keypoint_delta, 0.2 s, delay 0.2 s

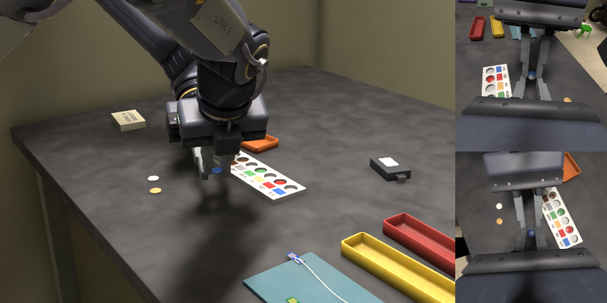R -25 340 742, -11 87 48, 97 0 22, 16. L -29 356 759, 19 51 -84, -97 0 -23, 22. Camera 393, -1 40 92, 100 3 0

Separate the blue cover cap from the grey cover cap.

R500500500515500503485500497 L500502500506498501494498498
